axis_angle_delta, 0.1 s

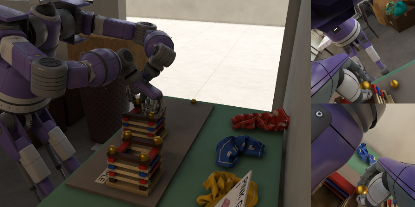R 515 -23 136, -1 0 -100, 99 11 -1, 17, tips 13 31 124, 24 62 125, 7 64 125, -10 43 56. L 417 76 136, 0 -1 -100, 99 11 0, 16, tips 19 -31 124, 25 -63 125, 5 -61 125, -10 -43 56. Base. Camera 922 -1007 634, -34 85 -39, 93 37 1

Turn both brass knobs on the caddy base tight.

right position: 0.1 -0.1 0.1; rotation: -0.80 -0.09 0.60 0.2; gripper: 0.3; thumb: 0.6 2.6 -1.0; index: -0.3 -1.3 -0.4; middle: -0.1 -1.3 -0.6; ring: 0.0 -0.1 0.0
left position: 0.0 0.1 0.0; rotation: 0.77 -0.61 0.21 0.3; gripper: 0.2; thumb: -0.3 -2.6 -1.0; index: -0.3 1.5 -0.5; middle: 0.0 1.0 -0.4; ring: 0.0 0.0 0.0
base: 0.0 0.0 0.0
